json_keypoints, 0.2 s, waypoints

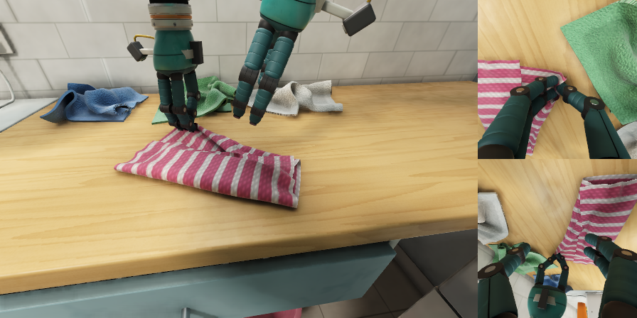R 478 -99 972, 29 20 -94, -87 46 -17, 85, tips 0 -51 146, 12 50 147, -12 50 146. L 562 11 899, -2 0 -100, 89 -46 -2, 0, tips 0 7 147, 12 -7 148, -12 -7 148. Base. Head -11 35. Camera 194 -17 1060, 81 -16 -57, -19 -98 0
{"right": {"points": [443.4, -123.1, 1084.1, 523.4, -123.6, 980.5, 432.3, -75.4, 962.8], "thumb": [0.0, -51.4, 145.8], "index": [11.5, 50.3, 146.7], "middle": [-11.5, 50.1, 146.5]}, "left": {"points": [564.4, 10.3, 1018.6, 571.0, 6.2, 898.4, 553.3, 15.4, 898.8], "thumb": [0.0, 6.8, 147.1], "index": [11.5, -6.7, 147.9], "middle": [-11.5, -6.7, 148.2]}, "base": [0.0, 0.0, 0.000], "head": [-0.193, 0.609]}

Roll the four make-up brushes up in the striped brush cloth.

{"right": {"points": [442.9, -122.4, 1084.1, 522.9, -122.8, 980.5, 432.0, -74.7, 962.8], "thumb": [0.0, -51.8, 145.8], "index": [11.5, 50.1, 146.9], "middle": [-11.5, 50.5, 146.4]}, "left": {"points": [564.6, 10.3, 1028.6, 571.0, 6.2, 908.4, 553.3, 15.4, 908.8], "thumb": [0.0, -24.3, 128.2], "index": [11.5, 15.7, 134.9], "middle": [-11.5, 16.6, 135.2]}, "base": [-0.1, -0.2, 0.000]}
